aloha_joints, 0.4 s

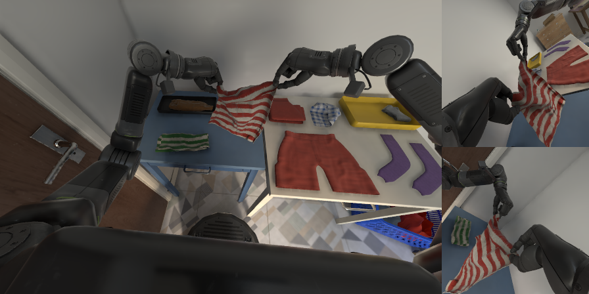R joints 73 56 -56 105 104 -47 -30, 510 -135 1095, 30 38 -88, 33 82 47, 0, tips 14 38 123, 17 52 124, 7 45 62, -11 43 55, -22 42 51. L joints 48 20 -18 106 66 -82 -21, 508 59 1061, 25 -33 -91, -38 83 -41, 0, tips 14 -44 122, 17 -53 124, 7 -45 62, -10 -43 56, -22 -42 51. Torso joints 296. Base. Head 5 55. Camera 82 5 1373, 54 5 -84, 9 -100 0
[0.845, 0.345, -0.321, 1.851, 1.157, -1.428, -0.370, 0.00, 0.014, -0.044, 0.122, 0.017, -0.053, 0.124, 0.007, -0.045, 0.062, -0.010, -0.043, 0.056, -0.022, -0.042, 0.051, 1.266, 0.974, -0.973, 1.826, 1.821, -0.827, -0.517, 0.00, 0.014, 0.038, 0.123, 0.017, 0.052, 0.124, 0.007, 0.045, 0.062, -0.011, 0.043, 0.055, -0.022, 0.042, 0.051, 0.296, 0.000, 0.000, 0.000, 0.087, 0.958]

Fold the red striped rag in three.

[0.717, 0.378, -0.322, 2.035, 1.127, -1.420, -0.298, 0.00, 0.020, -0.070, 0.107, 0.023, -0.024, 0.107, 0.006, -0.045, 0.063, -0.010, -0.043, 0.056, -0.021, -0.041, 0.051, 1.222, 1.094, -0.962, 2.011, 1.802, -0.770, -0.433, 0.00, 0.017, 0.053, 0.118, 0.019, 0.039, 0.119, 0.006, 0.045, 0.062, -0.011, 0.044, 0.055, -0.022, 0.042, 0.051, 0.295, 0.000, 0.000, 0.000, 0.087, 0.957]
